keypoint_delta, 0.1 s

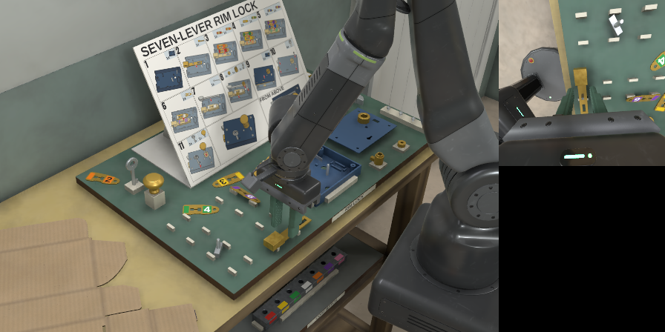R 82 814 885, 0 100 0, -73 0 69, 30. Base. Camera 1694, 1 61 79, 100 -2 0

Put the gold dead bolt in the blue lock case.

R499514500500501500500501500 B500500500
